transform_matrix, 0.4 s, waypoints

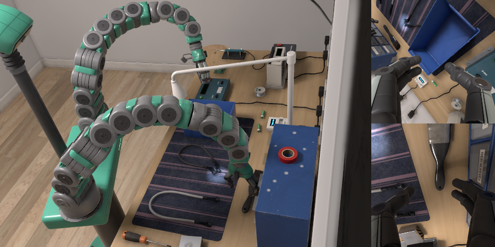R 697 -210 96, -1 0 -100, 90 -43 -1, 68, tips 0 -43 146, 12 42 147, -12 42 147. L 583 323 248, 10 -49 -87, -32 81 -49, 42, tips 0 30 145, 12 -29 146, -12 -29 146. Camera 677 -1162 1304, -11 75 -66, 99 0 -16
right matrix: 0.433 0.901 -0.006 0.697 0.901 -0.433 -0.001 -0.210 -0.004 -0.005 -1.000 0.096; gripper: 0.068; thumb: 0.000 -0.043 0.146; index: 0.012 0.042 0.147; middle: -0.012 0.042 0.147
left matrix: -0.943 -0.317 0.101 0.583 -0.325 0.811 -0.487 0.323 0.072 -0.492 -0.868 0.248; gripper: 0.042; thumb: 0.000 0.030 0.145; index: 0.012 -0.029 0.146; middle: -0.012 -0.029 0.146

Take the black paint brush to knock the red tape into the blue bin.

right matrix: 0.449 0.893 0.001 0.699 0.893 -0.449 0.000 -0.209 0.000 0.001 -1.000 0.075
left matrix: -0.996 0.050 -0.074 0.599 0.083 0.830 -0.552 0.324 0.034 -0.556 -0.830 0.208
